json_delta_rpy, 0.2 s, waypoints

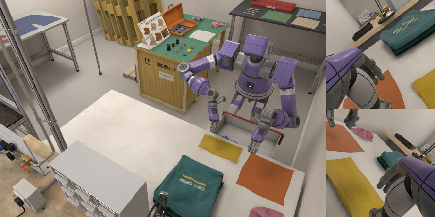R 486 -63 901, 21 12 -97, 83 51 24, 41, tips 15 19 124, 21 75 126, 4 75 125, -13 75 122. L 528 193 914, 24 0 -97, -97 1 -24, 41, tips 15 -19 125, 21 -75 125, 4 -75 125, -13 -75 122. Base. Camera 1580 289 2067, -62 -42 -67, -55 83 -2

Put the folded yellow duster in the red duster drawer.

{"right": {"position": {"x": 7.9, "y": 12.7, "z": 0.3}, "rotation": {"roll": -1.6, "pitch": 2.0, "yaw": 9.0}, "grip": 0.47, "thumb": {"thumb_x": 0.0, "thumb_y": -1.4, "thumb_z": 0.0}, "index": {"index_x": 0.0, "index_y": 1.3, "index_z": 0.0}, "middle": {"middle_x": 0.0, "middle_y": 1.1, "middle_z": 0.0}, "ring": {"ring_x": 0.0, "ring_y": 1.4, "ring_z": 0.0}}, "left": {"position": {"x": 21.6, "y": 22.0, "z": 3.4}, "rotation": {"roll": 0.2, "pitch": 0.9, "yaw": 0.0}, "grip": 0.47, "thumb": {"thumb_x": 0.1, "thumb_y": 1.6, "thumb_z": 0.0}, "index": {"index_x": 0.0, "index_y": -1.8, "index_z": 0.0}, "middle": {"middle_x": 0.0, "middle_y": -1.8, "middle_z": 0.0}, "ring": {"ring_x": 0.0, "ring_y": -2.2, "ring_z": -0.1}}, "base": {"forward": 0.1, "left": 0.0, "turn_left": 0.0}}
